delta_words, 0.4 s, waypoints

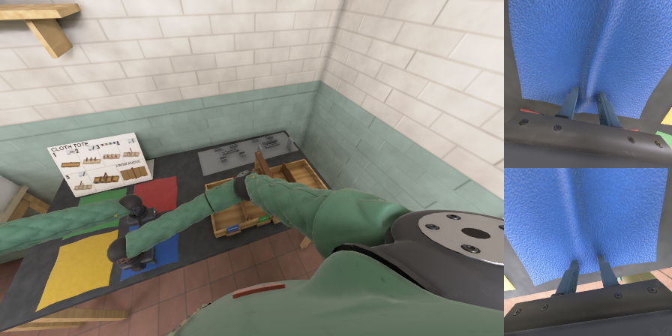R -454 851 181, 0 100 0, 95 0 31, 35. L -514 851 360, 0 100 0, -95 0 -32, 35. Base. Head -20 48. Camera 864, 1 75 67, 100 -1 0

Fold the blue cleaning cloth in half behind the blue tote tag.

R right 1 down 3 away 1 tipaway 0 close 7 L right 1 down 3 tipaway 0 close 7 B500500500
